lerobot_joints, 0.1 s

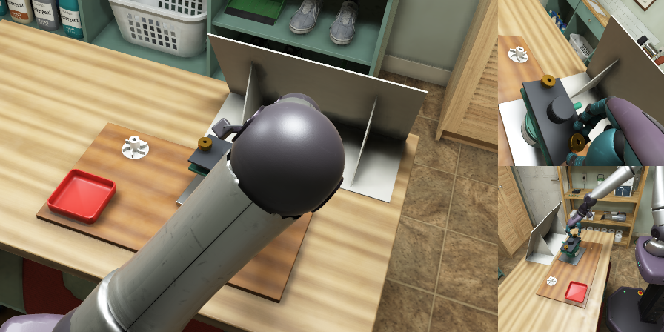R joints 65 34 51 108 -4 21 -41, 524 -117 1028, -2 0 -100, 95 32 -2, 32, tips 15 23 124, 24 70 125, 6 70 125, -10 40 66, -21 39 59. Torso joints 742. Base. Camera -229 -196 1836, 67 9 -73, 20 -98 6
{"j1.pos": 64.7, "j2.pos": 34.3, "j3.pos": 50.9, "j4.pos": 108.3, "j5.pos": -3.9, "j6.pos": 21.1, "j7.pos": -41.1, "grip.pos": 34, "thumb_x.pos": 15.0, "thumb_y.pos": 22.9, "thumb_z.pos": 124.3, "index_x.pos": 24.2, "index_y.pos": 70.4, "index_z.pos": 125.4, "middle_x.pos": 5.8, "middle_y.pos": 70.1, "middle_z.pos": 125.3, "ring_x.pos": -10.1, "ring_y.pos": 40.4, "ring_z.pos": 65.8, "little_x.pos": -21.1, "little_y.pos": 39.4, "little_z.pos": 59.1, "t1.pos": 741.9, "forward.pos": 0.0, "left.pos": 0.0, "turn_left.pos": 0.0}

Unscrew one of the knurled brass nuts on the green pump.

{"j1.pos": 50.0, "j2.pos": 24.6, "j3.pos": 34.4, "j4.pos": 113.7, "j5.pos": -1.2, "j6.pos": 10.6, "j7.pos": -21.8, "grip.pos": 34, "thumb_x.pos": 14.9, "thumb_y.pos": 23.1, "thumb_z.pos": 124.3, "index_x.pos": 24.2, "index_y.pos": 70.5, "index_z.pos": 125.4, "middle_x.pos": 5.8, "middle_y.pos": 70.2, "middle_z.pos": 125.3, "ring_x.pos": -10.1, "ring_y.pos": 40.1, "ring_z.pos": 65.1, "little_x.pos": -21.1, "little_y.pos": 39.7, "little_z.pos": 59.0, "t1.pos": 741.8, "forward.pos": -0.1, "left.pos": 0.0, "turn_left.pos": 0.0}
